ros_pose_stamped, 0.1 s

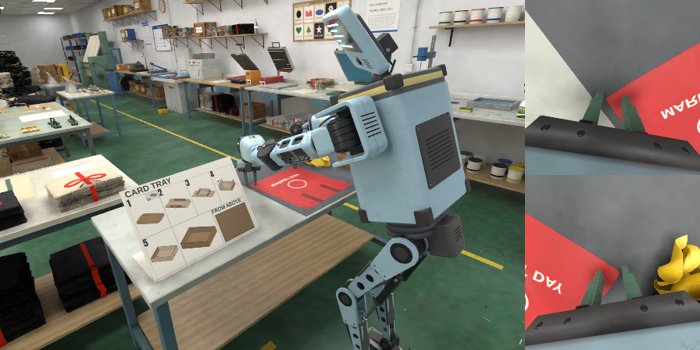R 642 -143 815, 4 8 -100, 72 -69 -3, 32. L 638 174 815, -2 -3 -100, -69 -72 3, 32. Base. Camera -513 1046 1474, 71 -58 -40, -65 -76 -5
right_pose: {position: {x: 0.6420, y: -0.1433, z: 0.8155}, orientation: {x: -0.919, y: -0.391, z: -0.033, w: 0.029}}
right_gripper: {position: 0.0319}
left_pose: {position: {x: 0.6380, y: 0.1739, z: 0.8148}, orientation: {x: 0.928, y: -0.371, z: -0.003, w: 0.015}}
left_gripper: {position: 0.0325}
base: {forward: 0.0000, left: 0.0000, turn_left: 0.000}

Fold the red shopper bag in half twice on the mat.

right_pose: {position: {x: 0.6377, y: -0.1393, z: 0.8115}, orientation: {x: -0.919, y: -0.391, z: -0.027, w: 0.037}}
right_gripper: {position: 0.0246}
left_pose: {position: {x: 0.6332, y: 0.1689, z: 0.8098}, orientation: {x: 0.928, y: -0.371, z: -0.007, w: 0.023}}
left_gripper: {position: 0.0240}
base: {forward: -0.0001, left: 0.0001, turn_left: 0.000}
